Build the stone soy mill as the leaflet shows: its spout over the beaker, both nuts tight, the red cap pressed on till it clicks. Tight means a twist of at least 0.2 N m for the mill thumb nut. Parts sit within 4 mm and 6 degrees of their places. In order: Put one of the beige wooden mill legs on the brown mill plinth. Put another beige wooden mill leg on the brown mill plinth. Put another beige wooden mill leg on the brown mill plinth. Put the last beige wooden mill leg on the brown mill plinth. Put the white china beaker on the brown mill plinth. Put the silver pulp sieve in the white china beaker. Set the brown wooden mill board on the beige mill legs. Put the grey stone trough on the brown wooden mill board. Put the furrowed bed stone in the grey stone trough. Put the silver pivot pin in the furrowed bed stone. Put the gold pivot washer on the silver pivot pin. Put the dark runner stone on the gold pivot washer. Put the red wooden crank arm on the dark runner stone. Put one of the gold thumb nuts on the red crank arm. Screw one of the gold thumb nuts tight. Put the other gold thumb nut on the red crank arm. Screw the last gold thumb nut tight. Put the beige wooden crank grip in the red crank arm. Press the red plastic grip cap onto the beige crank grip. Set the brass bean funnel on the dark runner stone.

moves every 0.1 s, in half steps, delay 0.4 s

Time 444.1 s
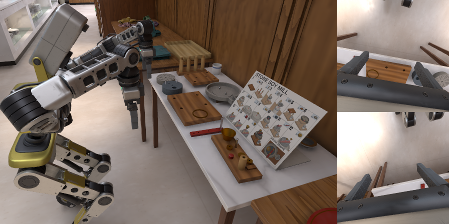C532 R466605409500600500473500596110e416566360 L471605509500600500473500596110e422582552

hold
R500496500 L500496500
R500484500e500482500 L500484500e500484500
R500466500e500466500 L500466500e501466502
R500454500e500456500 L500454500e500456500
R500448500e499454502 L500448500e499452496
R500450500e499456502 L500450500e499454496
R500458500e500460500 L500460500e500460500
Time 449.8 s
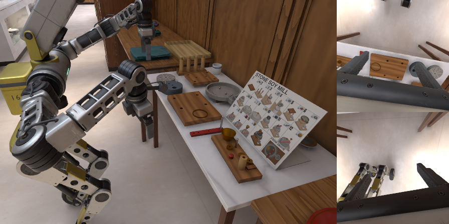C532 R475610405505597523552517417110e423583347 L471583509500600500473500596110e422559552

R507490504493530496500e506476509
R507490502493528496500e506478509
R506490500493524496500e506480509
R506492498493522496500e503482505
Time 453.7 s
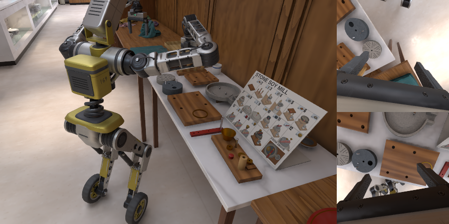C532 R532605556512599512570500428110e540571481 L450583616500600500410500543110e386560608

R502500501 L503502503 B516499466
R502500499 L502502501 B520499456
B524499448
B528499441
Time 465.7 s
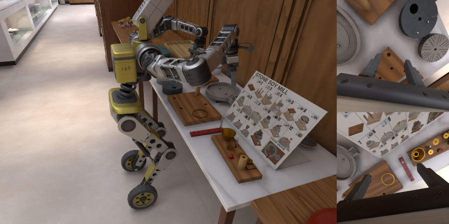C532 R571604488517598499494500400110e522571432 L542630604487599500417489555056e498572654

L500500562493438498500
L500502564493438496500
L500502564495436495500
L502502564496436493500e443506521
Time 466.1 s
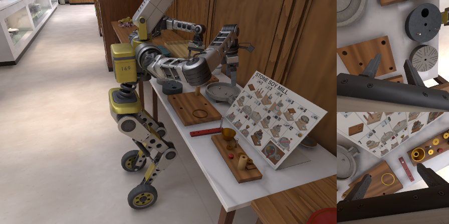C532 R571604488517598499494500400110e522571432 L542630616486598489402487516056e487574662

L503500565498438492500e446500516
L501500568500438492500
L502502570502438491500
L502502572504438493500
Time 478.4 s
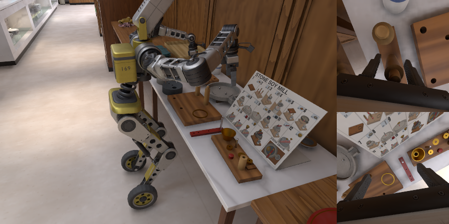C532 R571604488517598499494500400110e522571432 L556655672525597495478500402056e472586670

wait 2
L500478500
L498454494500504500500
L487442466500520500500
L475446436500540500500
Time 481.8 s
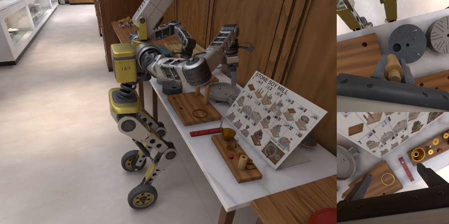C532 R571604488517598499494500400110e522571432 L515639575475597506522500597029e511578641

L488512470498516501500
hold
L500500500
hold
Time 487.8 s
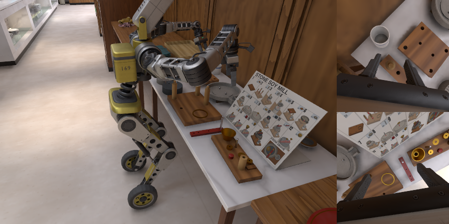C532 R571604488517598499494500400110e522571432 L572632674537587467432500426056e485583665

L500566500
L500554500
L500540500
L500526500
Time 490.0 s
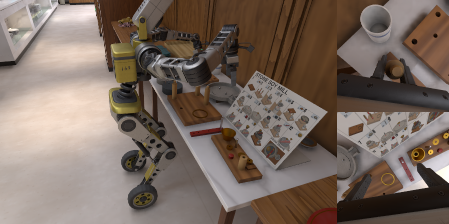C532 R571604488517598499494500400110e522571432 L571654674537587467432500426029e486594664

L463472392500520500500
L461484384500522500500
L458490381498524501500
L458492381498526501500e490490503
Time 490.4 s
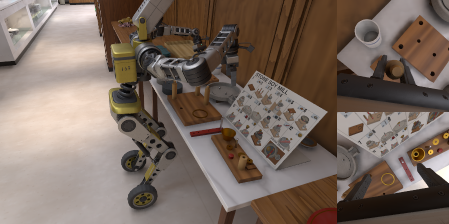C532 R571604488517598499494500400110e522571432 L568642664536587465430500429029e480587667

L459490383498526501500e498488501
L459490383500526500500e509486496
L458492381500526500500
L458492381498526501500
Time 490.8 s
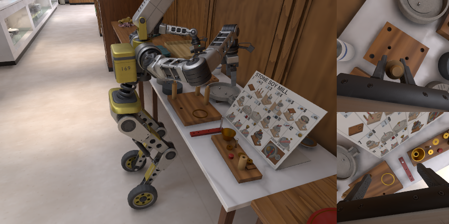C532 R571604488517598499494500400110e522571432 L561639642530587460420500440029e472584670

L461488382498526501500
L459490385500526500500
L459490385500526500500
L459490383498526501500e558480468
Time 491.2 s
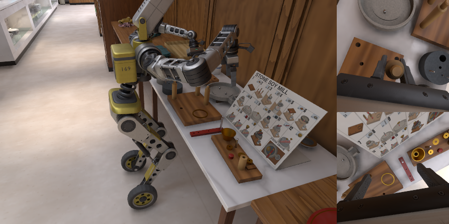C532 R571605488517598499494500400110e522571432 L551637616522587456410500457029e474581669

L459490383498524501500
L459492385500524500500
L459496385500526500500
L459506385498526501500
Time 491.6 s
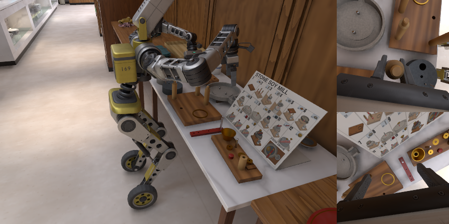C532 R571604488517598499494500400110e522571432 L541635586511587452403500478029e483579665

L458516387498524501500
L460524388498522501500e570496413
L462530388500520500500e566500406
L462532388499516498500e559506395
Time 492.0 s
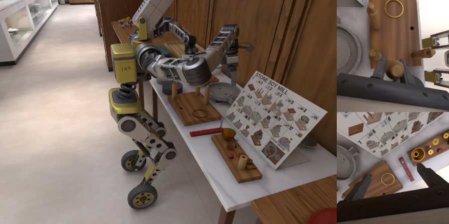C532 R571604488517598499494500400110e522571432 L532634561501587451400500497029e498575654

L464530394498514499500
L469524415498512501500
L480518441500508500500
L492510469
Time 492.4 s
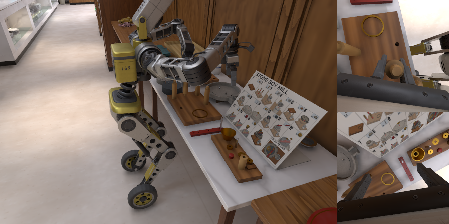C532 R571604488517598499494500400110e522571432 L523639536493587451401500514029e514575635

hold
hold
hold
L501510502
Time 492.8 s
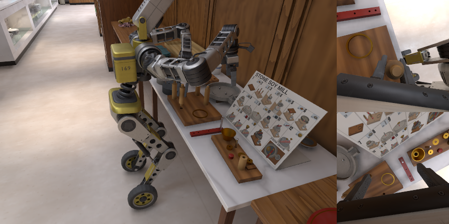C532 R571604488517598499494500400110e522571432 L517644519489587451402500521029e522577616

L501522502
L501524502
L501524502
L500524500
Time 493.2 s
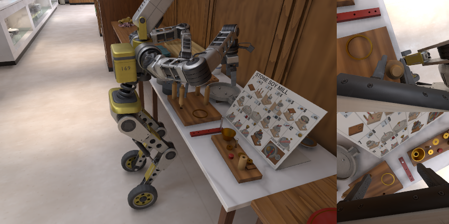C532 R571604488517598499494500400110e522571432 L517645519489587451402500521029e522577615

L500522500
L500514500
hold
hold
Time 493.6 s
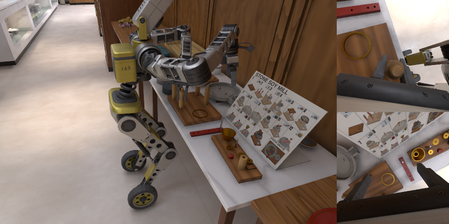C532 R571604488517598499494500400110e522571432 L517650519489587451402500521029e523580615

R517502479 L500502500500502500516
R535504453 L500498500
R552508429 L500472500
R560508412 L500438500
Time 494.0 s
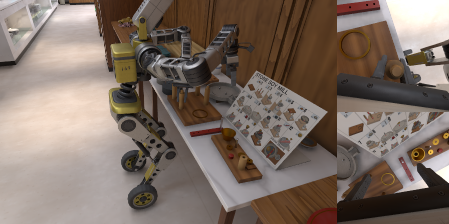C532 R571604488517598499494500400110e522571432 L517652519490587451402500521029e523582614

R557510400 L502408501
R541512398 L504396509500498500540
R500516405 L524422543500490500540
R456518419 L546458579500480500520e466476577
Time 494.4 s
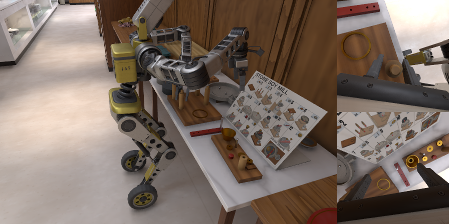C532 R578605479517599499494500400110e521574430 L517650519489587451402500522045e523581614

R418514455 L557482599500468500500
R394512489 L561496606500456500500
R387510511 L562502610501452502500
R392508520 L564500611500452500500
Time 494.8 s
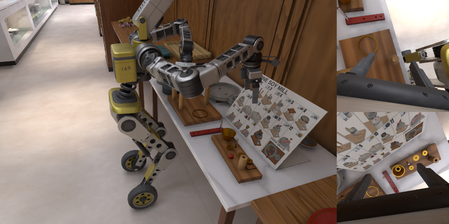C532 R584609455517599500494501400110e516580426 L521630525492587451401500516095e519572621

R412506519 L564502611502450499500
R436504515e464516495 L564504609502450499500
R465502509e476498496 L564508609500452500500
L562514612500452500500
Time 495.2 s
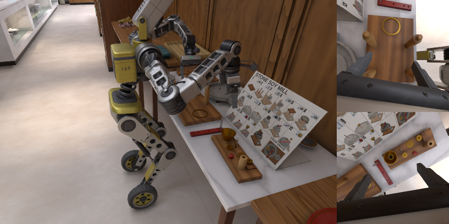C532 R564611452518598499495500400110e501593420 L532628546506586450401500488095e508569641

L562518612500450500500e457502532
L562520610502450499500
L562518612502452499500
L562520612500452500500
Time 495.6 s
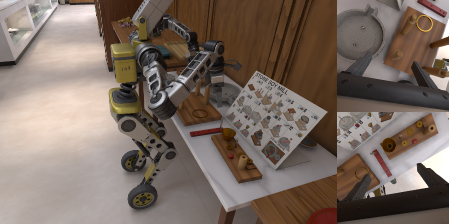C532 R550612455518598499494500400110e492598419 L548630573526586457414500448095e496570655

L561520612500452500500
L559520613502452499500
L559520615502450499500
L559520613500450500500e511504495
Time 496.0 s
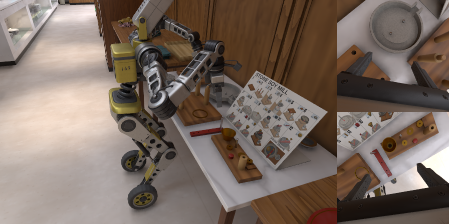C532 R550612455517598499494500400110e492598419 L562634598540586469439500420095e488572661

L558520611500452500500
L558518611502454499500
L558520611502456499500
L558518611500460500500
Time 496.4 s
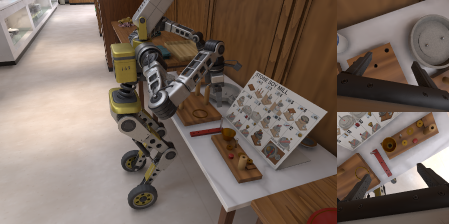C532 R550612455517598499494500400110e492598419 L574638620548587484468500405095e486575663

L558518609500464500500
L556518603502468499500
L544518581501476498500
L531516554501486498500
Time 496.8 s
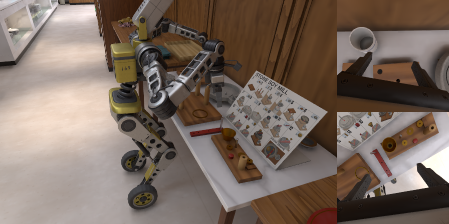C532 R550612455517598499494500400110e492597419 L588643648549587503507500400095e491578660

L517510526502494499500
hold
hold
L501500498499500498500
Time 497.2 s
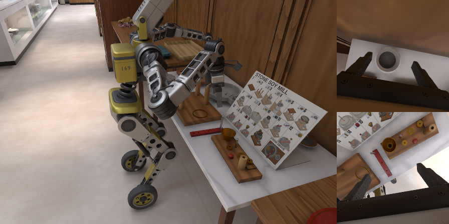C532 R550612455517598499494500400110e492597419 L598647669548587514529500404095e501585654

hold
hold
L499524498
L499548498
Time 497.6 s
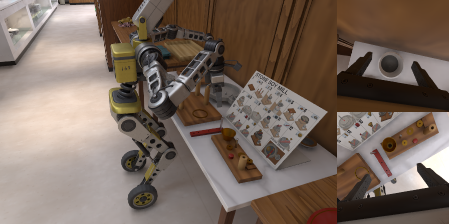C532 R550612455517598499494500400110e492597419 L600648671547587515530500405095e504587651

L499560498
L499556498
L500542500
L500528500
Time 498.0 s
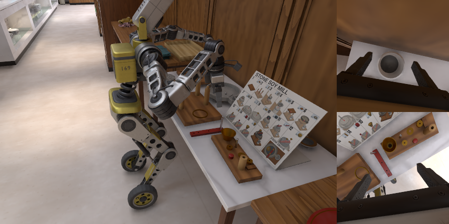C532 R550612455517598499494500400110e492597419 L600651671548587515530500405095e504588651

L500514500
hold
hold
L500500500501500502460
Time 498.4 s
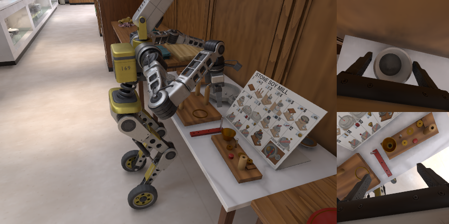C532 R550612455517598499494500400110e492597419 L600662671548587515530500405095e505594649

L500500500501500502460
L500500500500500500460
L500500500500500500490
L500500500500500500490
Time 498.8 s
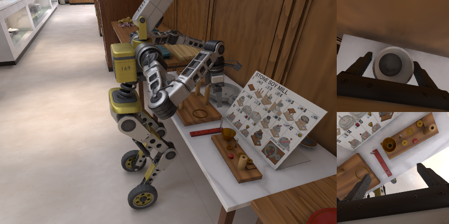C532 R550612455517598499494500400110e492597419 L600663671548586515530500405095e505595649

L500500500500500500490
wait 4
L499480498
L499458490500502500500
L497440455499508498500
L491436418500514500500e479440522
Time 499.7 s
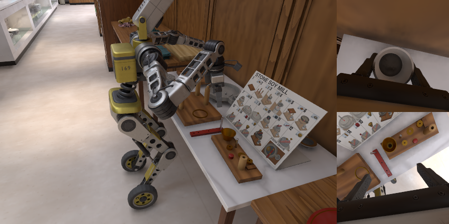C532 R550612455517598499494500400110e492597419 L600663671547587515530500405072e506595648

L487440396500524500500e482444517
L486452384500532500500e488458509
L483462378498536501500e491466504
L480466375498540501500
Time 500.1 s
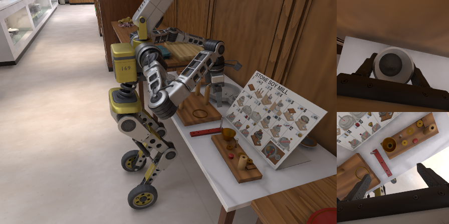C532 R550612456517598499494500400110e492597419 L599656666548587514528500404072e503590651

L478468376500542500500
L476468376500542500500
L473468375500542500500
L472468377498542501500
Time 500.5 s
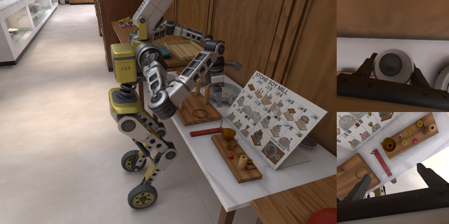C532 R550612456517598499494500400110e493598419 L596645642550587503506500400072e500579654

L468468378499542502500e515482479
L466468379500542500500e520480474
L464468379500542500500e521484472
L461468382498542501500e525488469
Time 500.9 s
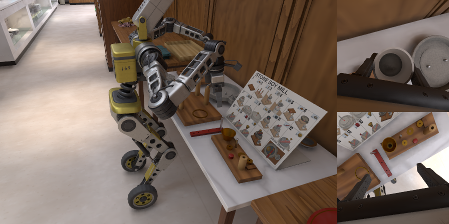C532 R550612456517598499494500400110e492597419 L590638615549586488475501403072e500575653

L459468383500540500500
L457468383500540500500
L455470384500542500500
L454470386498542501500
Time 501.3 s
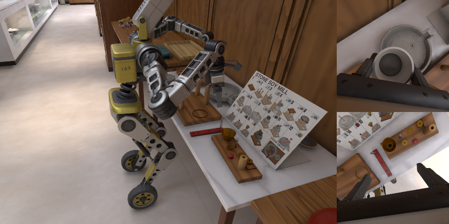C532 R550612455517598499494500400110e493598419 L584632591543587475449500414072e504571647

L449478385498542501500
L445486386500542500500
L443492387500540500500
L442498389498540501500
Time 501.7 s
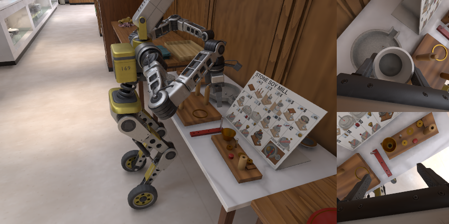C532 R550612455517598499494500400110e493598419 L573624562531587462422501437072e510569638

L442502389498542501500
L441510394500538500500
L447542408500528500500e518516427
L455574425498516501500e515528438
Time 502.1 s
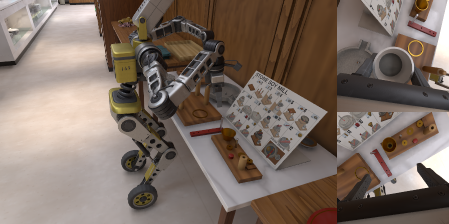C532 R550612455517598499494500400110e493597419 L563621540519587454408500462072e517569625

L467598447498506501500e513544453
L478608462499502498500
L487592481
L494566491
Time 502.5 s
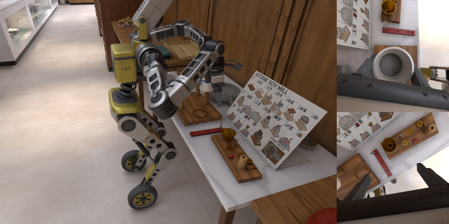C532 R550612455517598499494500400110e493598419 L549625514504587451400500492072e522573609

L499536498
hold
hold
hold
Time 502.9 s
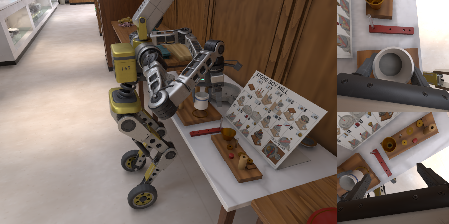C532 R550612455517598499494500400110e493598419 L543644504502587450400500496072e525582600

hold
L501510502
L499520504
L499522502
L500518500
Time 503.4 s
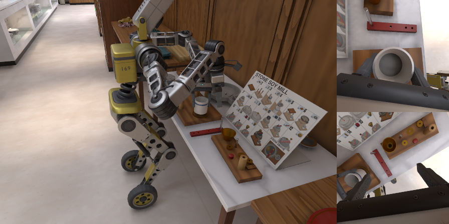C532 R550612455517598499494500400110e493598419 L543651504502587450400500495072e525585599

L500512500
hold
hold
R504496493500492494488 L500504500502500499516
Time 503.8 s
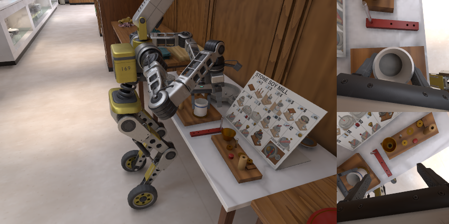C532 R550612455517598499494500400110e493598419 L543655504502587450400500495072e525587599

R510492483503484487500e475504498 L500498500
R516488475505474478500e456506497 L500476500500500500500
R519484470504466470500e442510499 L501446502
R520482468504462468500e442518501 L498418515
R519482468504464470500 L496404532
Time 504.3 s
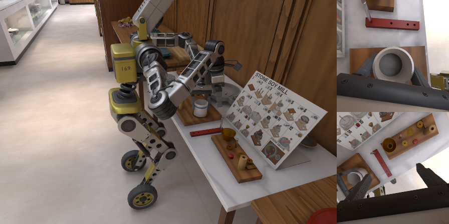C532 R550612455519598500497500400098e492598419 L543656504503587451400500495077e525587599

R516486473504472476500 L491412560
R511490480502482483500 L487432586
R506494490500492492500 L486452603
R501498498 L483466610
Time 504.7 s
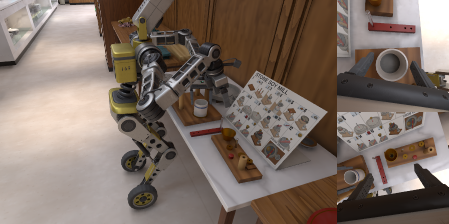C532 R554609449537592510521502402098e481601419 L543645506503587450400500495088e524581601

L482474612
L484480614e446496603
L485484616e439498597
L483484616
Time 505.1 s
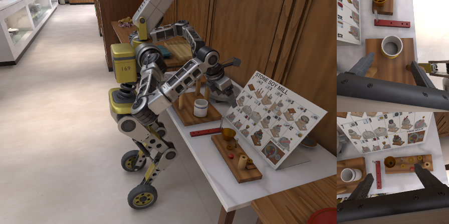C532 R557606444547586518536500407098e477604420 L540629523503587450400501495088e520573619

L482482614
L482482614
L483484616
L485484616
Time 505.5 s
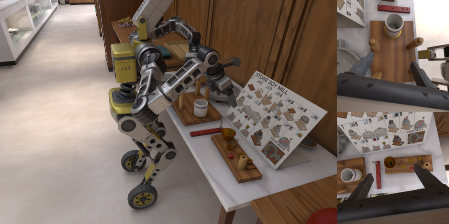C532 R557606444547586518536500407098e476604420 L537624545503587450400501495088e508571642

L484482614e412512550
L482482614e415510539
L483482616e417512532
L485482616e426514524
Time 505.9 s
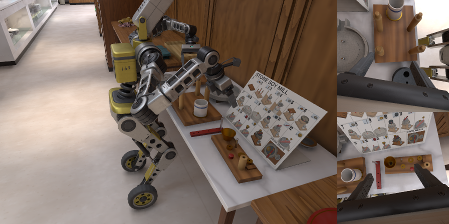C532 R557606444547586518535500406098e476604420 L533619573503587450400501495088e491575660

L485484616e430514518
L485484616e441510511
L485482616
L484484612
